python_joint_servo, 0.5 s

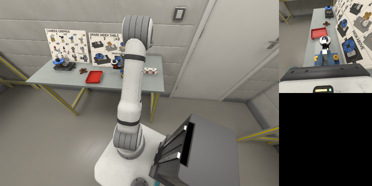R joints 73 33 91 -125 -74 60, 395 -483 183, 73 30 -62, 39 -92 0, 11. Torso joints 407. Base. Head -62 52. Camera -42 84 632, 29 -54 -79, -88 -47 0
arm.servo_j([1.266, 0.569, 1.588, -2.184, -1.284, 1.041])
arm.gripper.move(0.011)
torso.move(0.407)
base.move(0.000, 0.000, 0.000)
head.move(-1.084, 0.906)

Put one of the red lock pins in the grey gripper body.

arm.servo_j([1.275, 0.557, 1.576, -2.192, -1.305, 1.056])
arm.gripper.move(0.024)
